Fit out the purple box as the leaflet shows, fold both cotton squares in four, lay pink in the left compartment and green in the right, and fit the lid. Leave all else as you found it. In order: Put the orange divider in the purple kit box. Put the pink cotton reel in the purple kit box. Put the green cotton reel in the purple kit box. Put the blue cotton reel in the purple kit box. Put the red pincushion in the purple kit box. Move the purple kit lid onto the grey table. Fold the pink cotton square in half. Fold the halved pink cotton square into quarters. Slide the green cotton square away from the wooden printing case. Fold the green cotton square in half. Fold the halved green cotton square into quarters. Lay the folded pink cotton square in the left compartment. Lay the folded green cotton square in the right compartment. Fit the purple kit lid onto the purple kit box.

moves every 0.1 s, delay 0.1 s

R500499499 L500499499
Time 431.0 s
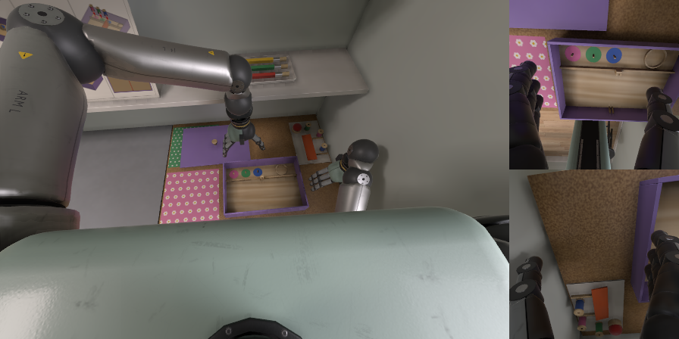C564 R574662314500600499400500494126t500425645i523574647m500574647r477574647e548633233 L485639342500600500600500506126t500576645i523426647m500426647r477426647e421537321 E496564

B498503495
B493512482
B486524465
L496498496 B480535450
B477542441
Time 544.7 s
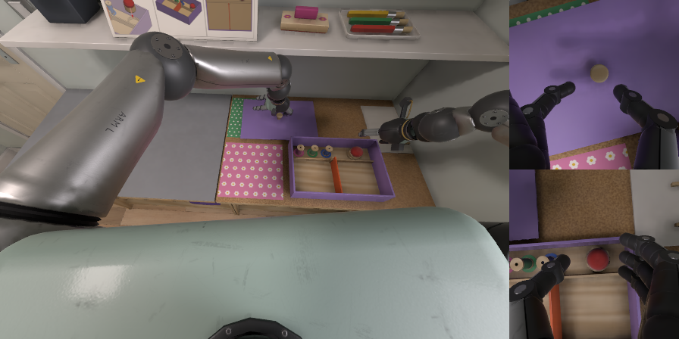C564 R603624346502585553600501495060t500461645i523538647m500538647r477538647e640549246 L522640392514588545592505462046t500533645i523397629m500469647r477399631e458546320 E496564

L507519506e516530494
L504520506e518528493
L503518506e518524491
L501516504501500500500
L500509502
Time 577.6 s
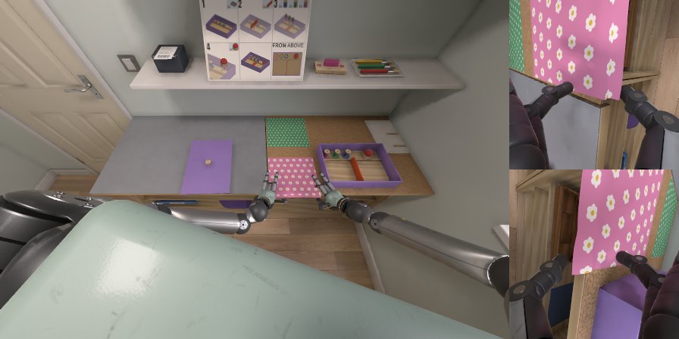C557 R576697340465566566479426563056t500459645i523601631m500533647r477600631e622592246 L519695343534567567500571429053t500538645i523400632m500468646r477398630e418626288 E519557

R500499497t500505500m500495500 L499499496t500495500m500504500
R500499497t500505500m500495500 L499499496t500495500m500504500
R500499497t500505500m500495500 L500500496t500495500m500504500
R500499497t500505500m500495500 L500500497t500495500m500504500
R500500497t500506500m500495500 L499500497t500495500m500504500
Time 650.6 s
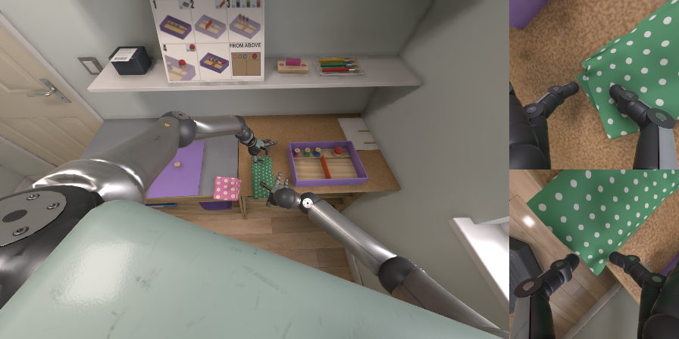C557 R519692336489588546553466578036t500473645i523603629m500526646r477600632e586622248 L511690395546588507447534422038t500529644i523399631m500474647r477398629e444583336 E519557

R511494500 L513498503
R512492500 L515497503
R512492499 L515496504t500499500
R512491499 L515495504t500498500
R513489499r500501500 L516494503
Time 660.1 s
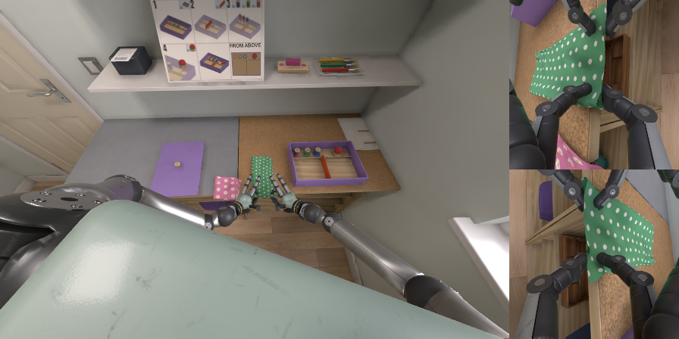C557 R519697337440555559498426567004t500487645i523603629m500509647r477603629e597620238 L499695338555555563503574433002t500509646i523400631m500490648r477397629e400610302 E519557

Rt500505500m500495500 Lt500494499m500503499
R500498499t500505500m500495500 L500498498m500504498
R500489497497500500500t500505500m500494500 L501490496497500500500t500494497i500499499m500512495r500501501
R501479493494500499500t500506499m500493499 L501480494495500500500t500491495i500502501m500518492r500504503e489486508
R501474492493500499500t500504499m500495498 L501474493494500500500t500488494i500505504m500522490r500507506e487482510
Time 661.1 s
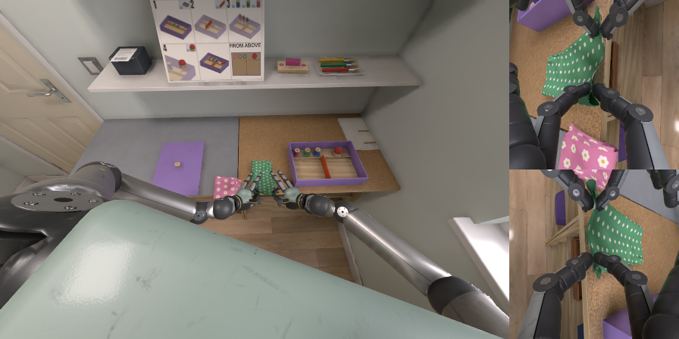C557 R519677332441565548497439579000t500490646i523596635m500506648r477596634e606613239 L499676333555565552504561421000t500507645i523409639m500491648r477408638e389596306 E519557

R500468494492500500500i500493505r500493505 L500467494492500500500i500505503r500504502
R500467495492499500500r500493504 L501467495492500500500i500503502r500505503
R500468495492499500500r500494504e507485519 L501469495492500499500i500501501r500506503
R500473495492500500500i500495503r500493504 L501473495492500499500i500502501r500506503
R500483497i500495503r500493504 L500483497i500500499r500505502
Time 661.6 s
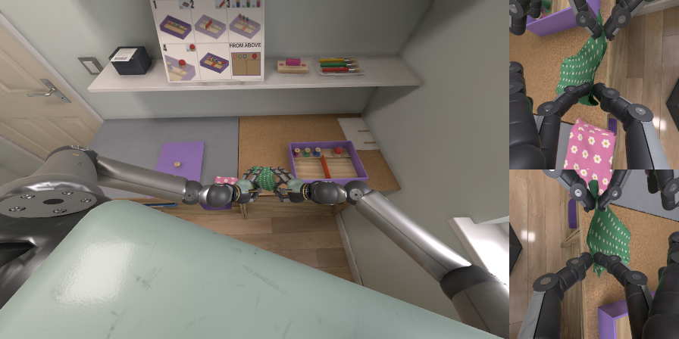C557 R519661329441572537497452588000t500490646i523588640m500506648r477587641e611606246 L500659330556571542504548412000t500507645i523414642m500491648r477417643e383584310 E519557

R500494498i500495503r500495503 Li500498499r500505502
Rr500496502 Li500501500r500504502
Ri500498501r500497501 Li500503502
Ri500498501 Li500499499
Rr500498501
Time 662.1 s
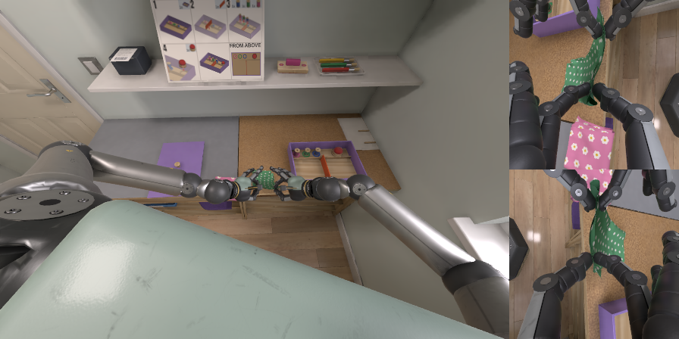C557 R519659329441572536497453588000t500490646i523583643m500506648r477580644e611606247 L500658330556572541504547412000t500507645i523418644m500491648r477422645e383583310 E519557

Ri500498501r500498501
hold
hold
hold
Ri500499500
hold
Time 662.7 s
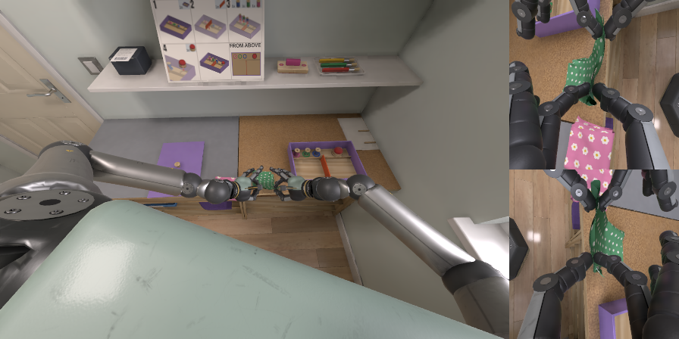C557 R519659329441572536497453588000t500490646i523580644m500506648r477578645e611606247 L500658330556572541504547412000t500507645i523416643m500491648r477422645e383583310 E519557

Ri500499500
Ri500498501
Ri500497501
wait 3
R501494495 L500494495
R501488491 L501488491
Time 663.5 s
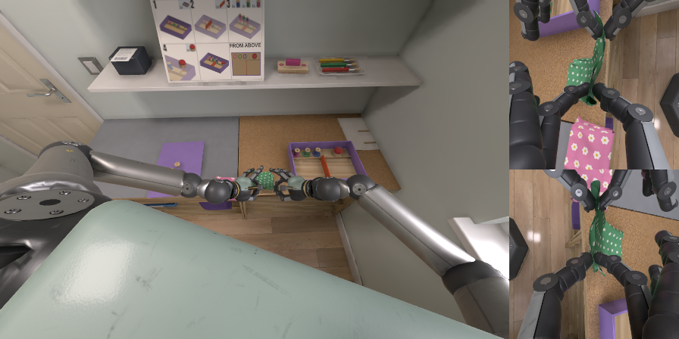C557 R519659329441572536497453588000t500490646i523577645m500506648r477578645e611606246 L500658330556572541504547412000t500507645i523416643m500491648r477422645e383583310 E519557

R501486489 L501486489
R500487490 L501487489
R500492494 L500492493
hold
hold
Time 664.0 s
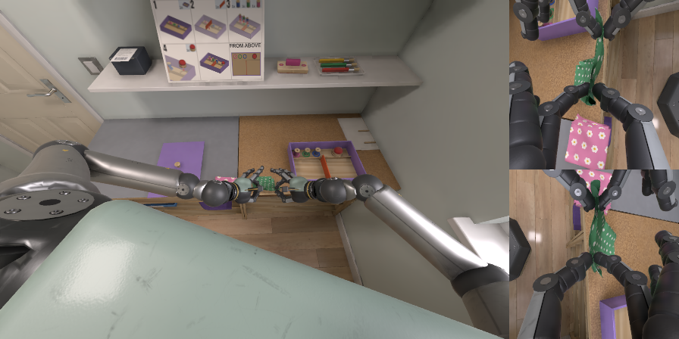C557 R520654325441572537497453588000t500490646i523577645m500506648r477578645e613604245 L500652326556572541504547412000t500507645i523416643m500491648r477422645e381582310 E519557

hold
hold
R500499498
hold
R500504500 L500504500
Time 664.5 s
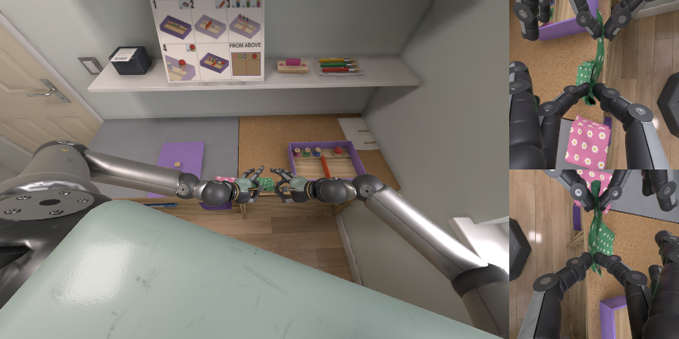C557 R520654325441572536497453588000t500490646i523577645m500506648r477578645e613604245 L500652326556572541504547412000t500507645i523416643m500491648r477422645e381582310 E519557

R500514502499500500500 L500514502
R500522504 L500522503499500500500
R500524505499500500500 L500524504e507507503
R499524504 L499524504499500500500
R500525504 L499525504
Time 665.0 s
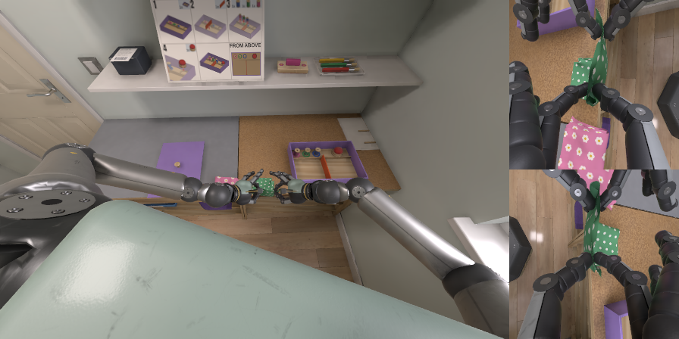C557 R519665327441573535497454589000t500490646i523577645m500506648r477578645e610607245 L500663328556573540504546411000t500507645i523416643m500491648r477422645e384585310 E519557

R500525504499500500500 L499525504499500500500
R500523505 L500524504499500500500
R500524504499500499500 L499524504499500500500
R500523504 L499524503
R500518503 L500518503
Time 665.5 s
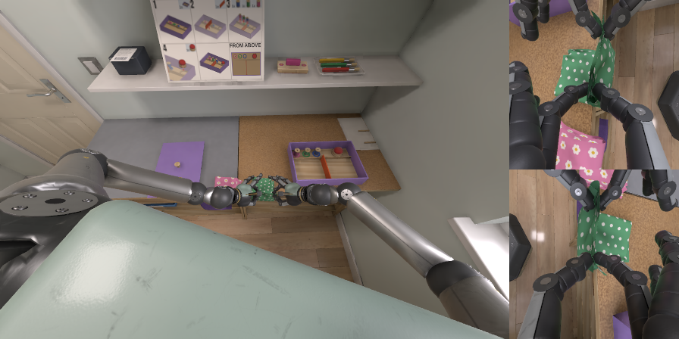C557 R519678330441574534496456590000t500490646i523577645m500506648r477578645e605611246 L500677331556573538504544410000t500507645i523416643m500491648r477422645e387591309 E519557

R500509501 L500508501
L500501499
hold
hold
hold
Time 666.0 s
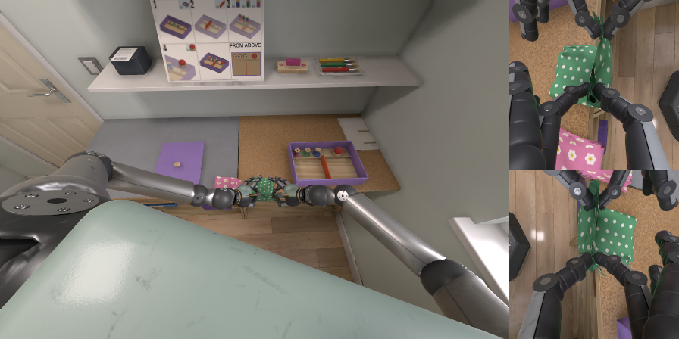C557 R519681331441574534496456590000t500490646i523577645m500506648r477578645e604612247 L500680332556573539504544410000t500507645i523416643m500491648r477422645e388592309 E519557

hold
hold
R500499500499500500500 L500499500499500500500
R500498508497500500500 L500499508497500500500
R499499518495500500500 L499499518494500500500e504490511
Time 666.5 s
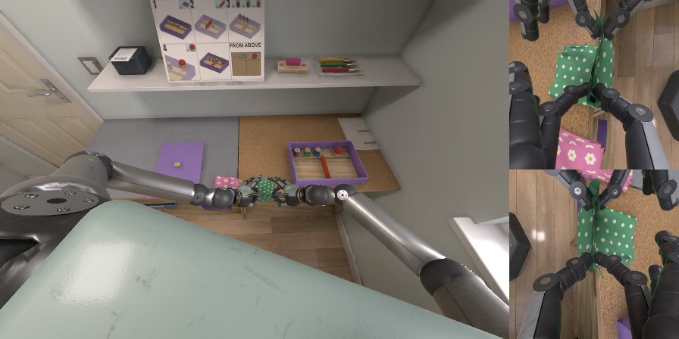C557 R519681332442574532496458591000t500490646i523577645m500506648r477578645e603612249 L499679333556574537504543410000t500507645i523416643m500491648r477422645e388591310 E519557

R499500522493500500500 L499500522493500500500e505489513
R499501522493500500500 L499501523493500500500
R499502521493500499500 L499502521493500500500
R499503520493500499500 L499503519493500500500
R499504519494500500500 L499505519494500500500
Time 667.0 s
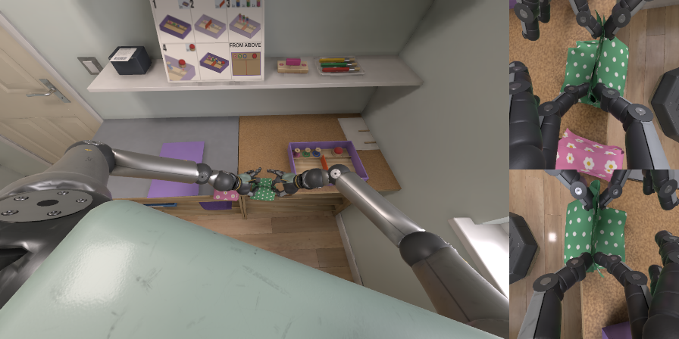C557 R519682344442578522496470595000t500490646i523577645m500506648r477578645e594608264 L499681345556578527504530405000t500507645i523416643m500491648r477422645e391587315 E519557

R500506519494500499500 L499506519494500500500
R500507518494500499500 L499507518494500499500
R499507517494500500500 L499508516494500499500
R500508515494500499500 L499508515493500500500
R500507512495500499500 L500507513494500500500
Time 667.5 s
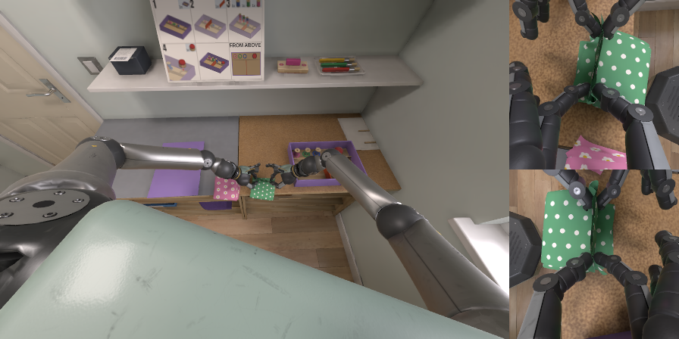C557 R518687353442580514496480598000t500490646i523577645m500506648r477578645e585604276 L499685354557580518504520402000t500507645i523416643m500491648r477422645e395587318 E519557

R500504507497501500500 L500504507
L500501501
R501498497500500499500
hold
R501499499500500500500
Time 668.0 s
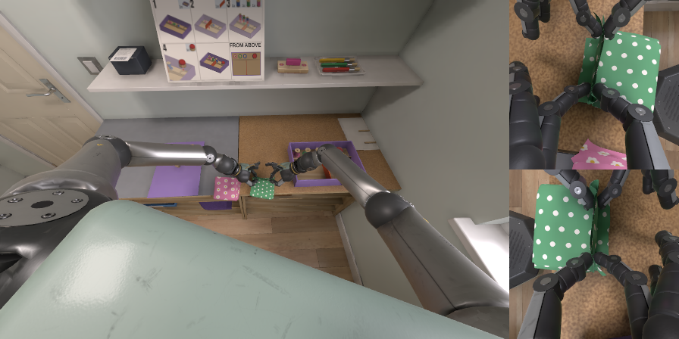C557 R518688356443581511496484599000t500490646i523577645m500506648r477578645e577600283 L499687357557581515504516401000t500507645i523416643m500491648r477422645e397588320 E519557

hold
hold
hold
hold
hold
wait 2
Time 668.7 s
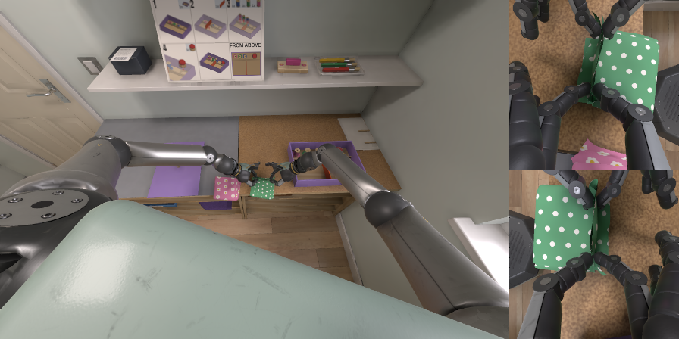C557 R518688356442581510496485599000t500490646i523577645m500506648r477578645e577600283 L499687357557581515504516401000t500507645i523416643m500491648r477422645e397588319 E519557

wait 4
R500499501 L500499502t500488494i500497498
R500498503t500509495i500504498m500485492r500503498 L500499505t500493496i500493496m500515493r500497498
R500498505t500495498i500515492m500503497r500514492 L501499506t500508499i500493495m500498497r500486492e506498505
R501499505t500481499i500517491m500520499r500518490 L501499505t500522500i500487490m500483499r500482490
R500499505t500478499i500518489m500524499r500517489 L500499505t500524500m500478499r500483489
R500498505t500481500i500513490m500521500r500513490 L500498506t500520500m500481501r500487490
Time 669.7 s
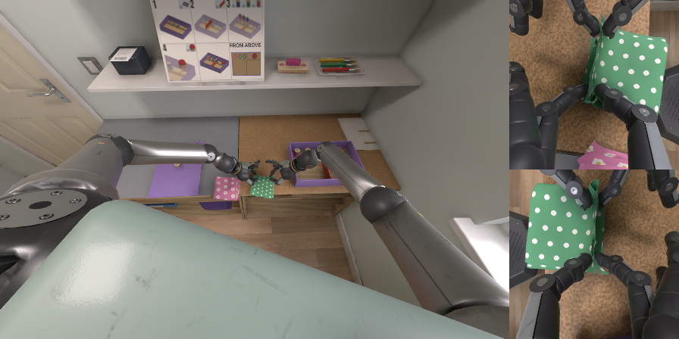C557 R518688359442581510496485599006t500486645i523589639m500510646r477590639e574598285 L499687359557581515504516401007t500513645i523412641m500488646r477411639e399588321 E519557

R500498506502500500500t500490500m500511500 L500498508501500500500i500493495r500495496
R500497508503500500500m500504500 L500498509502500500500t500505500r500494495
R501497509503500500500 L500497510503500501500t500502500i500496497m500499500r500496496
R500496511504500500500i500501499 L500497511504500501500i500496497r500497497
R499496512505500500500 L500496513505500500500i500496496
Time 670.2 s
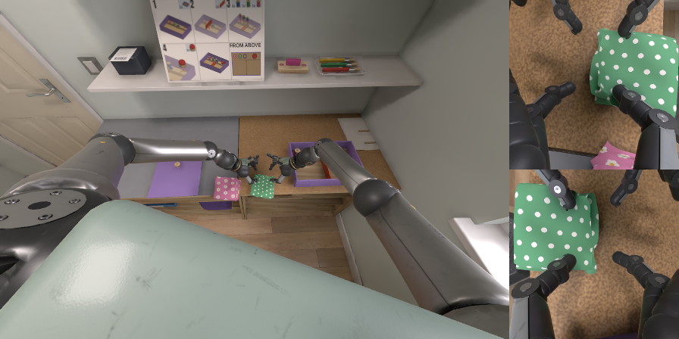C557 R518688365442580513496481598044t500468645i523602629m500530646r477602629e567594290 L498686365557580518504519402045t500532645i523403634m500470647r477399631e400587322 E519557

R499494512506500500500 L499494514506500500500i500496496
R499488513508500500500 L499489514508500500500
R500484511510500501500 L500485513510500501500
R501479507511500501500 L501479509511500501500
R501477502511500501500 L501477504511500500500e492492499
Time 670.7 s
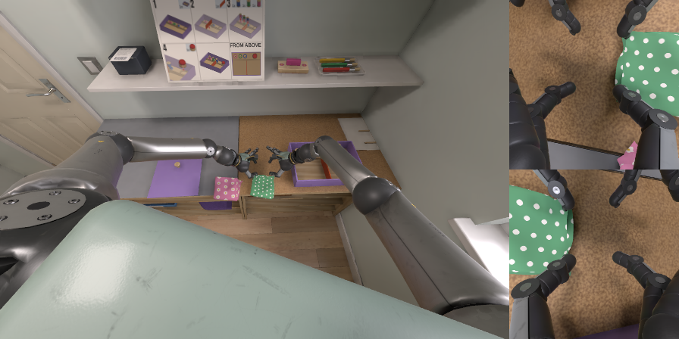C557 R518683372442578524496467594044t500468645i523602629m500530646r477602629e574596286 L498681373556577529503533406045t500532645i523403634m500470647r477398629e398586321 E519557

R500483500 L501484501507499500500
hold
R499499499501500500500 L500499499
hold
hold
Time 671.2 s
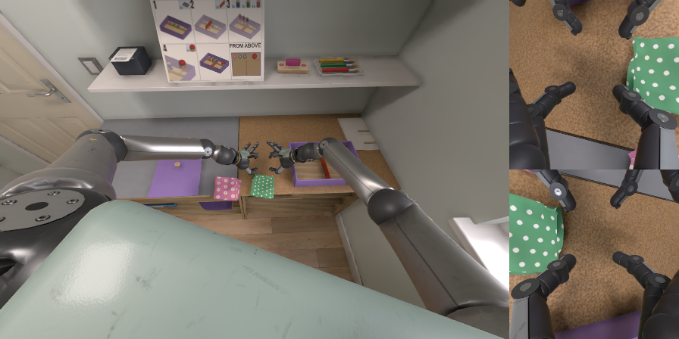C557 R518678373442575531496459591044t500468645i523602629m500530646r477602629e579598283 L498676374556575536504540409045t500532645i523403634m500470647r477398629e396584321 E519557

hold
hold
R501498498
R501498497 L501499499
hold
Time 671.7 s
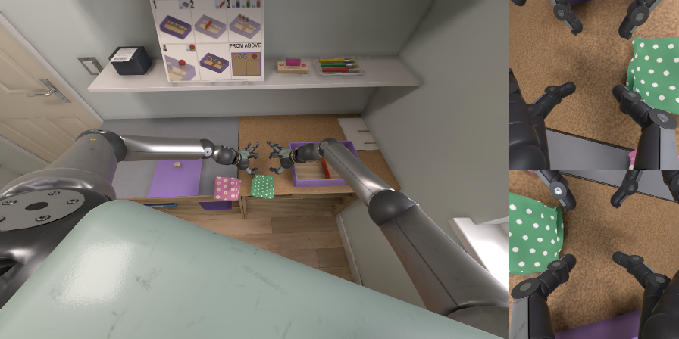C557 R518678373442575531496459591044t500468645i523602629m500530646r477602629e579599283 L498676374556575536504540409045t500532645i523403634m500470647r477398629e396584321 E519557

hold
hold
R497497487504502498500t500496500m500503500e515509487 L491496487504499503500t500503500m500497500
R493494475507504495500t500493500m500507500 L480493475507497506500t500507500m500493500
R491491465510506493500t500490500m500510500 L472491466509495507500t500510500i500496496m500490500
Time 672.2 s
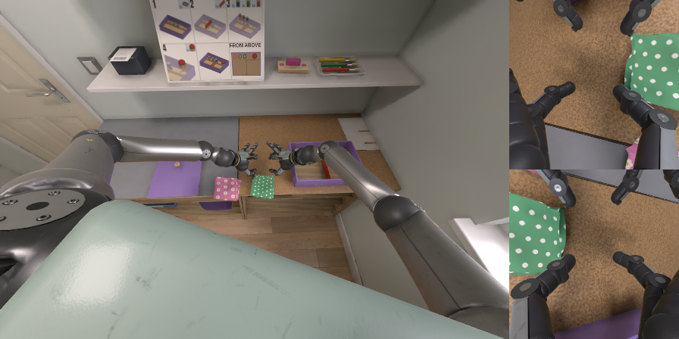C557 R516677368445576536497455589049t500466645i523602629m500533646r477602629e586603275 L494675369552575540504545411049t500534645i523403634m500467647r477397629e391583317 E519557

R489489462512506493500t500488500m500511500 L470490463510495508500t500512500m500489500
R488490459513506492500t500490500m500509500 L468491463510495509500m500491500
R488491461513506492500 L469492464511495508500e482497483
R488493462512506493500 L470493464511494508500
R489494462512506493500e509511472 L470492464510494508500t500502500
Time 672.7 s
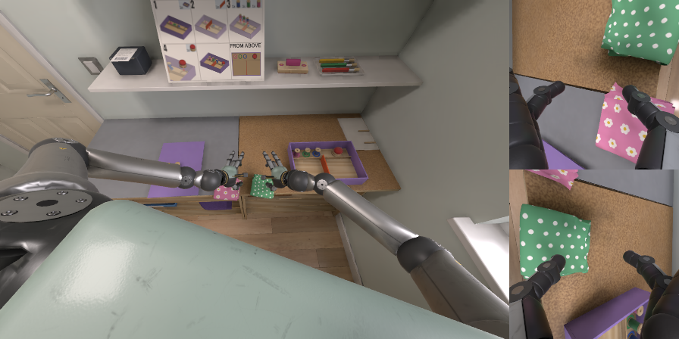C557 R511672349462572558498437577072t500454645i523602629m500544646r477602629e597613255 L476670351536572559505562422072t500545645i523404635m500456647r477397629e379580308 E519557

R491499465511506493500e505507479 L472493465510495508500e491520474
R492505469509505494500 L473496466510495508500e496532468
R494514474507503496500 L475508468508495507500e502536469
R497521480505502497500 L481519474507496506500
R499526487 L490528482505498504500
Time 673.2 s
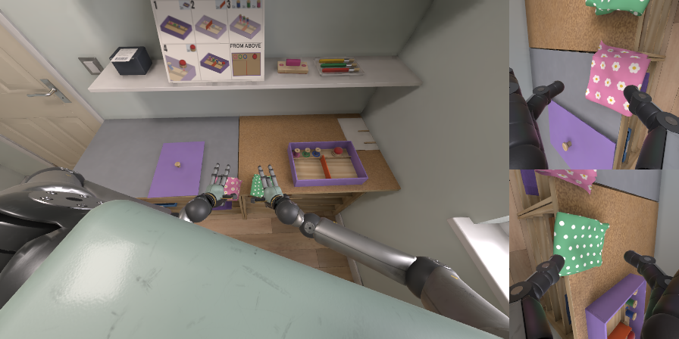C557 R507675335473566570497427568073t500453645i523602629m500545646r477602629e598616249 L463671336522567571504572430073t500546645i523404635m500455647r477397629e377591297 E519557

R500526492501501500500 L497532488
R501526493 L500532492
R501523494 L501529492
R500514495 L501518494
R500505497 L501506496
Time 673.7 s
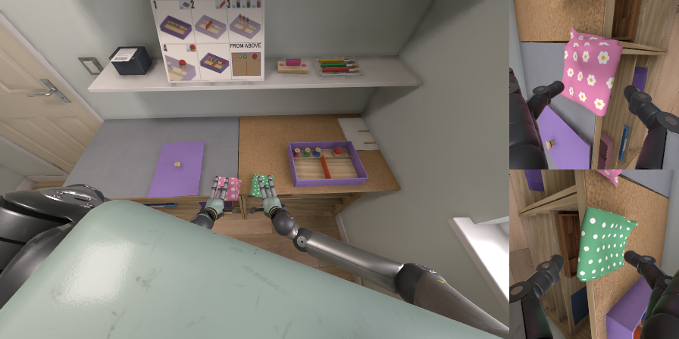C557 R507689330475566571497426567073t500453645i523602629m500545646r477602629e593620245 L461687331520565573503574433073t500546645i523404635m500455647r477397629e382602291 E519557

hold
hold
hold
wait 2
R500499501e501499505 L500499500
hold
